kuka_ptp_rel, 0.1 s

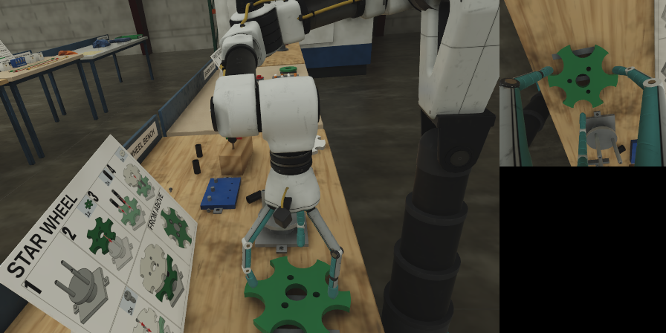R joints 80 -11 -101 86 -100 81 -45, 298 243 84, 0 -1 -100, 82 -58 0, 134, tips 0 -74 199, 64 37 199, -64 37 200. Torso joints 482. Base. Camera 265 684 515, 19 -87 -45, -98 -17 -9

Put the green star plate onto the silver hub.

PTP_REL {A1 -0.02, A2 0.01, A3 -0.03, A4 -0.02, A5 -0.07, A6 -0.07, A7 -0.06}
GRIP(134.6)
SET_base({forward 0.1, left -0.3, turn_left 0.00})
